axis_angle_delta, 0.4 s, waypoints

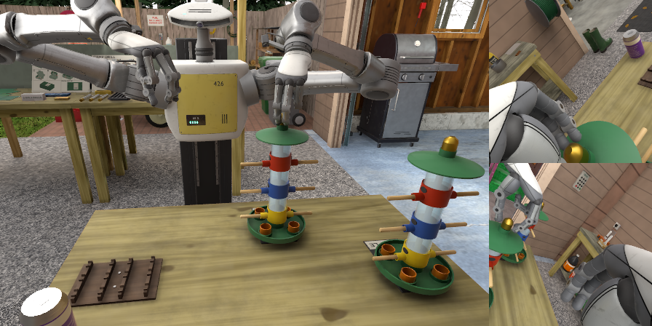R 526 -127 382, 18 19 -96, 67 69 26, 38, tips 14 24 134, 26 78 135, 7 78 136, -11 43 71. L 536 145 331, -1 0 -100, -91 42 0, 28, tips 15 -29 134, 25 -73 135, 7 -73 135, -11 -43 71. Base. Camera 1180 -80 513, -89 18 -41, 20 98 1

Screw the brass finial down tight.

right position: 0.0 -0.1 0.0; gripper: 3.8; thumb: 0.0 0.0 0.0; index: 0.0 0.0 0.0; middle: 0.0 0.0 0.0; ring: 0.0 0.0 0.0
left position: 0.0 -0.2 0.1; rotation: 0.01 -0.01 1.00 27.4; gripper: 1.7; thumb: 0.1 -0.5 0.0; index: 0.0 0.6 0.0; middle: 0.0 0.5 0.0; ring: 0.0 0.0 0.0
base: 0.0 0.0 0.0
